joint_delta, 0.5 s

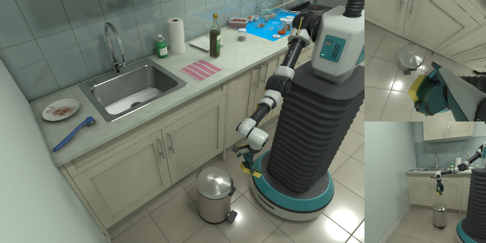R joints 47 -14 36 160 91 -59, 545 1 743, 10 39 -91, -32 -86 -40, 83, tips 19 14 125, 27 145 96, 4 78 126, -12 76 122, -28 99 105. Torso joints 360. Camera 1180 429 1709, -40 -63 -66, -80 59 -8

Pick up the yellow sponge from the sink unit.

R498499482536506513485t499504500i500501499m500497499r500499500l500500500
